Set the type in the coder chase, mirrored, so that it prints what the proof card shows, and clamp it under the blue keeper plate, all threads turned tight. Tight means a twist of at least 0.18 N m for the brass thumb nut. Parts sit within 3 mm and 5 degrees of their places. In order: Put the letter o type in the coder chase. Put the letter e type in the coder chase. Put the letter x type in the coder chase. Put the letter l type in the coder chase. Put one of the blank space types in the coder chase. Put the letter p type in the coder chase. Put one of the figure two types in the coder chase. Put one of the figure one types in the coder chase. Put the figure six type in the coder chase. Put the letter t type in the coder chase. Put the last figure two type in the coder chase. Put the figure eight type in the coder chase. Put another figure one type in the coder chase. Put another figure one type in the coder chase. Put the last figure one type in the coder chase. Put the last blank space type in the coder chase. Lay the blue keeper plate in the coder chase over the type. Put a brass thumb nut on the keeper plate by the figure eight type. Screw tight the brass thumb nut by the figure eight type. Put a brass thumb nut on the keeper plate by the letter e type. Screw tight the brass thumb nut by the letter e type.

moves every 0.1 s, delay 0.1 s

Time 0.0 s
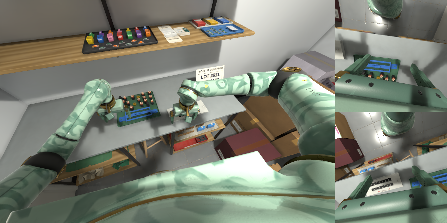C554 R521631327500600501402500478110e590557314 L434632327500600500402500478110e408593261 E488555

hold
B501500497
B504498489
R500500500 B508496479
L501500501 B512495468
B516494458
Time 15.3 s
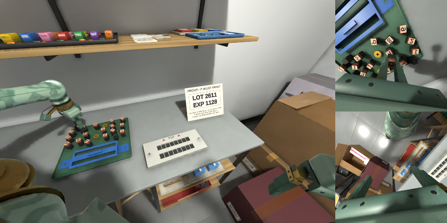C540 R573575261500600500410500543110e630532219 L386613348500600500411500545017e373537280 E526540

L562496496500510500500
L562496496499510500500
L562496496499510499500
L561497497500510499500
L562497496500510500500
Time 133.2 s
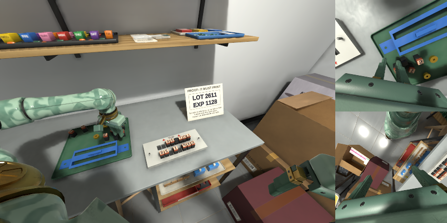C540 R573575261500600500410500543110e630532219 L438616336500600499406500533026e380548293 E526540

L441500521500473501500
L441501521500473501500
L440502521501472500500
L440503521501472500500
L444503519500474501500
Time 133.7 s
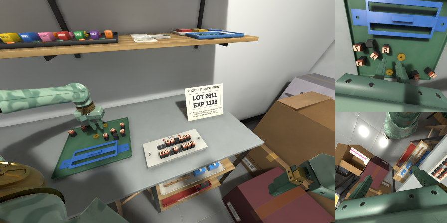C540 R573575261500600500410500543110e630532219 L407616348500600499401500483026e376538287 E526540

L450504517500477501500
L459506515500481501500
L467507512500484501500
L476508508500488500500
L483509506501492500500
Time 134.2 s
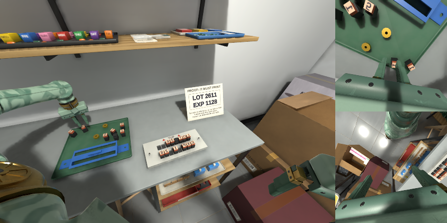C540 R573575261500600500410500543110e630532219 L379619357500600499419499442026e377542289 E526540

L490509504501495501500
L495505502
L498502501500499500500
hold
hold
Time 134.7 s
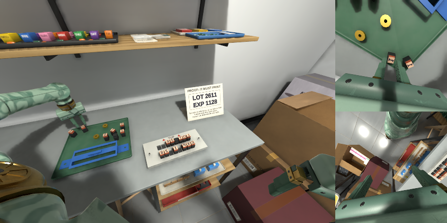C540 R573575261500600500410500543110e630532219 L374622359500600499424500434026e378545291 E526540

hold
hold
hold
L500504499
L500508499
L500511499
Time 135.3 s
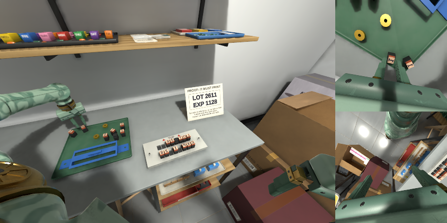C540 R573575261500600500410500543110e630532219 L374623359500600499425500434026e378546291 E526540

L500511500
L500509500500500501500
L500505500
L500502499
L500500499500500500474
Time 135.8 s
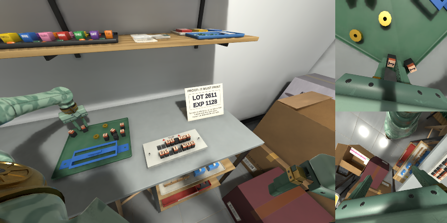C540 R573575261500600500410500543110e630532219 L374628359499600499425499434026e379548292 E526540

hold
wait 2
L500498500
L500492500
L500483500
L500472499
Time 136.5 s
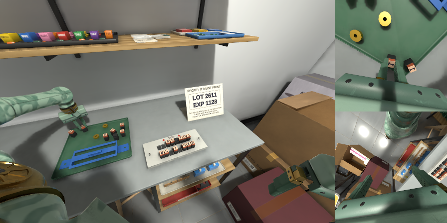C540 R573575261500600500410500543110e630532219 L374627359499600499425499434017e379547292 E526540

L501466499500501500500
L508472497500504500500
L518484495500508499500
L531491492500514499500
L541493490499519500500
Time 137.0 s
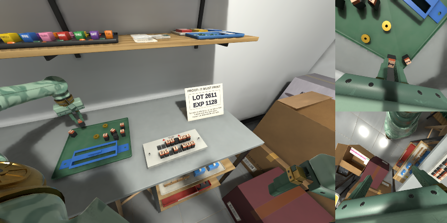C540 R573575261500600500410500543110e630532219 L376614359499600500422499437017e377541289 E526540

L551494487499523500500
L557495486500526499500
L560496485500528499500
L561496485499528499500
L561496485499528500500
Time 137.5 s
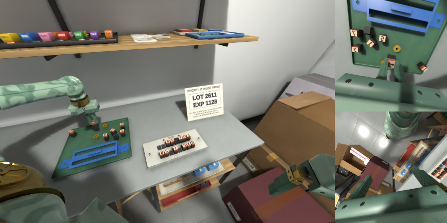C540 R573575261500600500410500543110e630532219 L403611352499600500403499477017e376538287 E526540

L561497485500528500500
L562498485500528499500
L561499485499528499500e518527523
L561499485499528500500
L561499485500528500500
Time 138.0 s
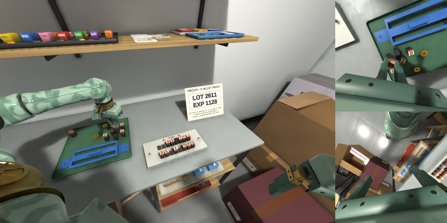C540 R573575261500600500410500543110e630532219 L432610345499600500403499522017e382551296 E526540

L561500484500528500500
L560501485500527499500
L560501485500527499500
L560502485500527499500
L555502486500525500500
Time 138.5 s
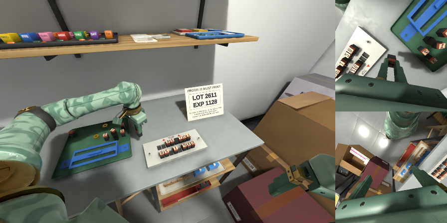C540 R573575261500600500410500543110e630532219 L464610338499600500425500567017e401564311 E526540

L547502487500522500500e543516516
L538503490500518500500
L530505492500514499500
L521506494500509499500
L514507496500506500500
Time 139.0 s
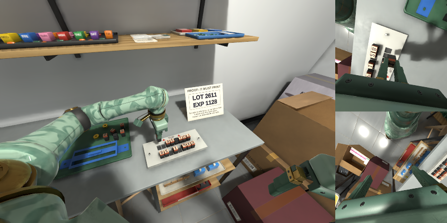C540 R573575261500600500410500543110e630532219 L490612331499600500460500592017e421572319 E526540

L508505498500504500500
L504502499
L501500499
hold
hold
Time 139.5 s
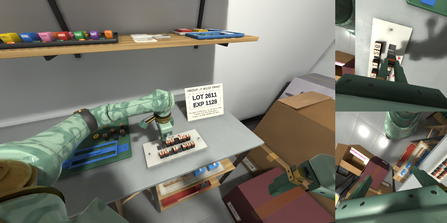C540 R573575261500600500410500543110e630532219 L495614330499600500466500594017e425574320 E526540

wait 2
L499502499
L499506499500501500500
L499513499
L500518500
L500518500
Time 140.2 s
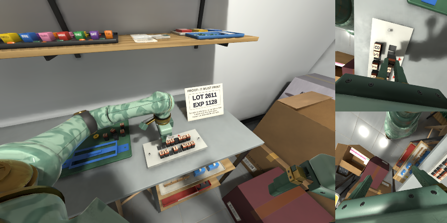C540 R573575261500600500410500543110e630532219 L494617330499600499466500594017e425576319 E526540

L500514500e501513493
L500510499
L500508499
L500507500
L500507500
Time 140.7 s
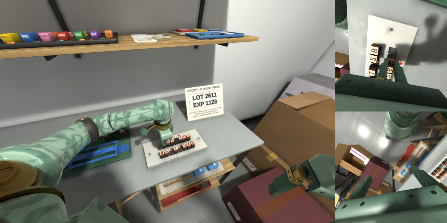C540 R573575261500600500410500543110e630532219 L494624330499600499467500594017e425581316 E526540

hold
hold
hold
L500501499500500500510
L500501499500500500509
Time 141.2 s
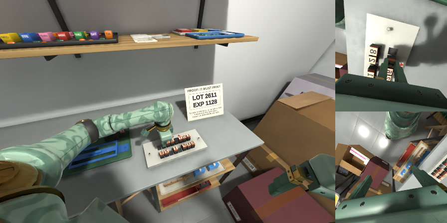C540 R573575261500600500410500543110e630532219 L494626330499600500466500594017e425582315 E526540

hold
L500499500
L500494500
L499487500
L495483501
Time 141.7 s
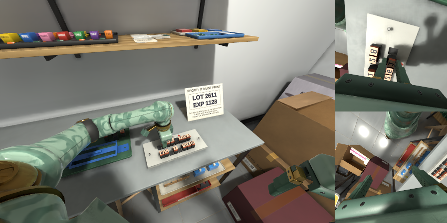C540 R573575261500600500410500543110e630532219 L495625330500600499467500594026e425582315 E526540

L487485502500501500500
L475489502500502500500
L463491504500503500500
L453493504500505500500e458491484
L445495504500506500500e452489478
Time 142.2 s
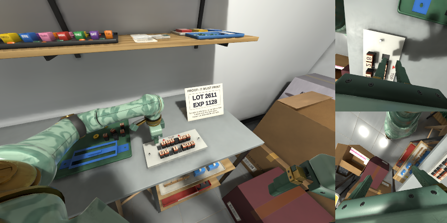C540 R573575261500600500410500543110e630532219 L485619331500600500469500595026e416576315 E526540

L440496503500506500500e449483474
L438496503499506501500
L438496502499506501500
L438497502500506500500
L438498501500506500500
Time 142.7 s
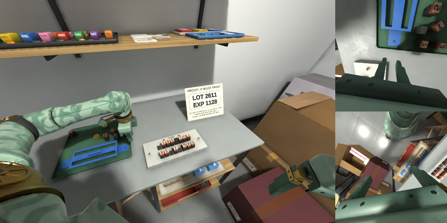C540 R573575261500600500410500543110e630532219 L451616333500600499481500598026e390565301 E526540

L439498502500506500500
L439498503500506501500
L439498504500506500500
L439499505500506500500
L439499507500506500500e497469481
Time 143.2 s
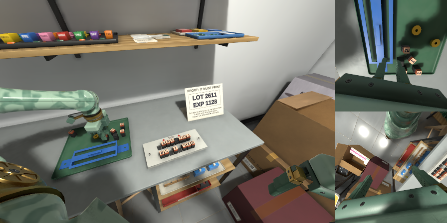C540 R573575261500600500410500543110e630532219 L422616334500600499490501600026e377532287 E526540

L439500508500506500500e497484485
L439502510500506500500
L440503513500506500500
L441503516500506501500
L446503517500506501500
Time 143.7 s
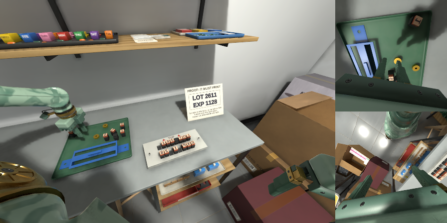C540 R573575261500600500410500543110e630532219 L388617340500600499502501600026e376523280 E526540

L452504517501506501500
L461506516501505500500
L469506514500504500500
L478508511500503501500
L485510508
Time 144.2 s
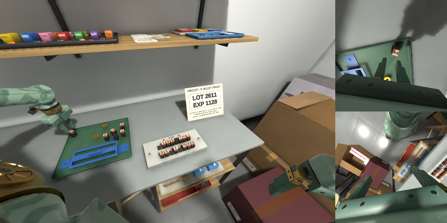C540 R573575261500600500410500543110e630532219 L365619348501600500510500599026e375532283 E526540

L492508506500501501500
L496504504
L498501501
L499500500
hold
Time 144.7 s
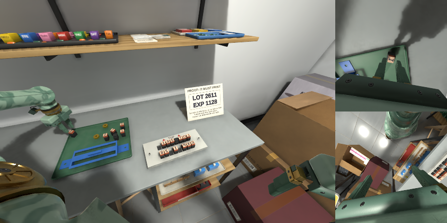C540 R573575261500600500410500543110e630532219 L362622350500600500511500599026e376537286 E526540

hold
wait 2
L500504499
L500509499
L500512500
L500511500
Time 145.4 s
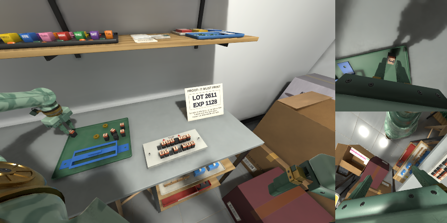C540 R573575261500600500410500543110e630532219 L362624350499600499511501599026e376538286 E526540

L501508500
L501505500
L500502500
L499500500500500500474
hold
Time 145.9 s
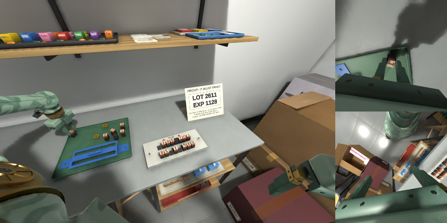C540 R573575261500600500410500543110e630532219 L362628350499600499511501599026e376540287 E526540

hold
hold
L500498499
L500492499
L500483500
L500472500
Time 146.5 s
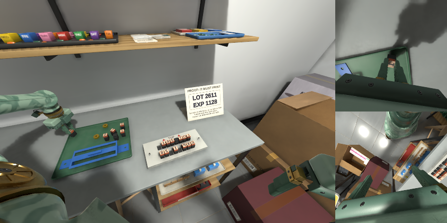C540 R573575261500600500410500543110e630532219 L362626350499600500511501599017e376540287 E526540

L502466499500501500500
L509472497500505500500
L519484495500511499500
L532491493500518499500
L544493491500524500500
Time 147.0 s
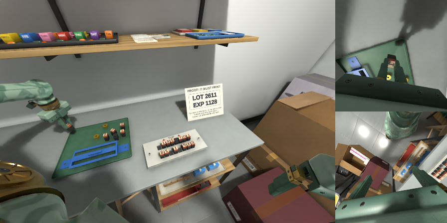C540 R573575261500600500410500543110e630532219 L367614349499600500522500598017e375531283 E526540

L555494488499529500500
L562495487499532499500
L564496487499534499500
L564497486500535499500
L565497486500536499500
